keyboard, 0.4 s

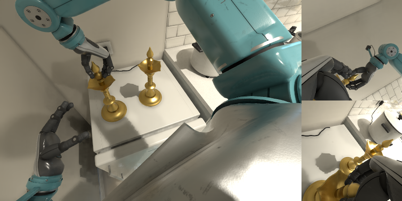R -194 305 350, -21 97 -14, 80 25 54, 25, tips 15 25 124, 24 65 125, 6 66 126. L -197 282 149, 69 -35 63, 67 0 -74, 96, tips 15 12 123, 21 -106 124, 4 -106 125. Base. Head -43 53. Camera 561, 0 80 60, 100 0 0

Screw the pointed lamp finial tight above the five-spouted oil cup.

R> a1 w1 q44 z8 thumb 0 -2 0 index 0 5 0 middle 0 4 0
